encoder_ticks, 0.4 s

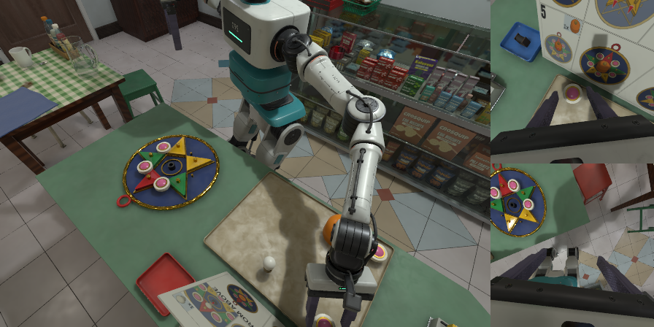R joints 121 39 -82 113 -56 104 -90, 332 -139 321, 0 0 -100, -17 -99 0, 128. L joints 61 86 -73 47 88 -58 21, 361 841 59, 22 34 -91, 84 -54 0, 70. Torso joints 355. Base. Camera 569 815 731, -32 -55 -77, -87 49 1
3429,2488,1113,3329,1412,3235,1019,128,2743,3024,1221,2586,3046,1393,2287,70,355,0,0,2048

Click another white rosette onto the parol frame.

3429,2488,1113,3329,1412,3235,1019,128,2714,3012,1210,2572,3070,1427,2286,70,355,0,0,2048
